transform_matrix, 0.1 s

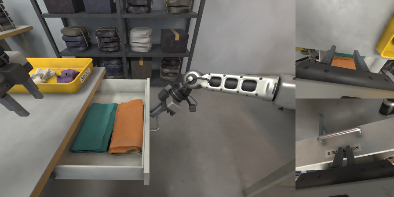R 490 -23 689, 1 64 -77, -100 1 0, 11. L 380 318 844, 11 0 -99, 99 -2 11, 52. Base. Head 0 40. Camera 125 0 1075, 76 0 -65, 0 -100 0
right matrix: -0.014 -1.000 0.006 0.490 -0.768 0.014 0.641 -0.023 -0.641 0.004 -0.768 0.689; gripper: 0.011
left matrix: 0.016 0.994 0.105 0.380 1.000 -0.016 0.000 0.318 0.002 0.105 -0.994 0.844; gripper: 0.052
base: 0.000 0.000 0.000
head: 0.000 0.701

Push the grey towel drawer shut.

right matrix: -0.013 -1.000 0.008 0.491 -0.765 0.015 0.644 0.013 -0.644 0.003 -0.765 0.689
left matrix: 0.016 0.994 0.105 0.380 1.000 -0.016 -0.001 0.318 0.001 0.105 -0.995 0.843
head: -0.001 0.699
